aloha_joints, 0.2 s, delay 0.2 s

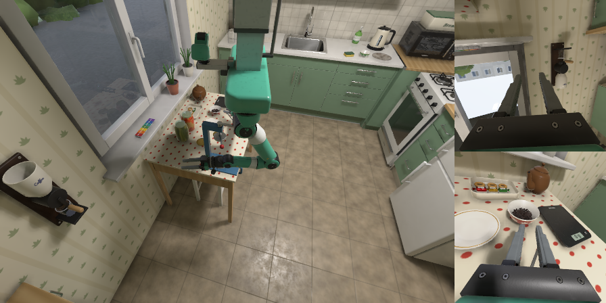R joints 93 -14 93 -112 48 -95, 147 -536 90, 65 -64 -41, -64 -75 17, 23. L joints 6 -38 136 5 -14 -5, 318 228 285, 99 8 -10, -8 100 0, 38. Torso joints 324. Base. Camera 26 906 1174, 5 -66 -75, -100 -7 0
[0.107, -0.661, 2.373, 0.094, -0.243, -0.092, 0.47, 1.631, -0.251, 1.623, -1.955, 0.835, -1.653, 0.29, 0.324, 0.000, 0.000, 0.000]

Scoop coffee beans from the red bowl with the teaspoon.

[0.106, -0.661, 2.373, 0.093, -0.243, -0.092, 0.47, 1.711, -0.343, 1.520, -1.661, 0.615, -1.748, 0.29, 0.324, 0.000, 0.000, 0.000]
